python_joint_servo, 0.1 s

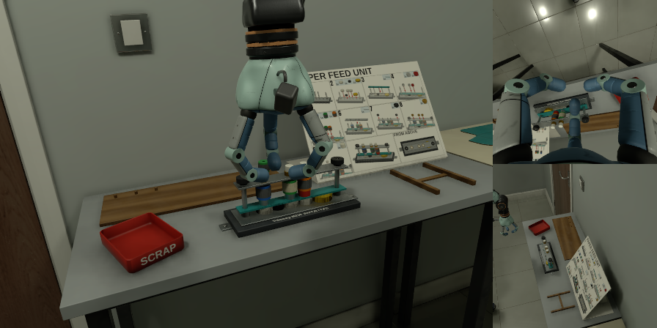R joints -8 14 111 -2 47 -51, 424 58 189, 0 0 -100, 50 87 0, 31, tips 0 -24 133, 20 11 133, -20 12 133. Torso joints 271. Base. Camera 8 112 357, 94 -3 -34, -6 -100 -7
arm.servo_j([-0.137, 0.247, 1.937, -0.032, 0.817, -0.890])
arm.gripper.move(0.031)
arm.move_thumb(0.000, -0.024, 0.133)
arm.move_index(0.020, 0.011, 0.133)
arm.move_middle(-0.020, 0.012, 0.133)
torso.move(0.271)
base.move(0.000, 0.000, 0.000)

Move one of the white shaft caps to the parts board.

arm.servo_j([-0.134, 0.250, 1.934, -0.030, 0.818, -0.895])
arm.move_thumb(0.000, -0.024, 0.132)
arm.move_index(0.020, 0.012, 0.133)
base.move(0.029, -0.022, 0.030)
